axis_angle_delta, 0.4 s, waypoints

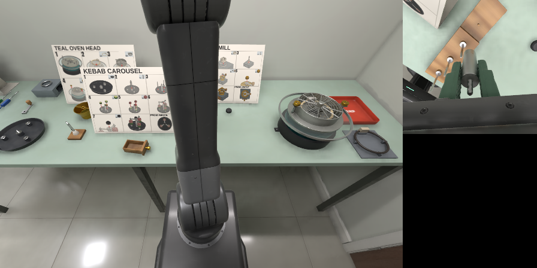R 503 22 1077, 0 0 -100, 72 -70 0, 21. Base. Head 0 50. Camera -91 0 1506, 64 0 -77, 0 -100 0

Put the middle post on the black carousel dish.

position: -3.2 0.0 1.9; rotation: -0.05 0.99 -0.10 0.1; gripper: 0.0
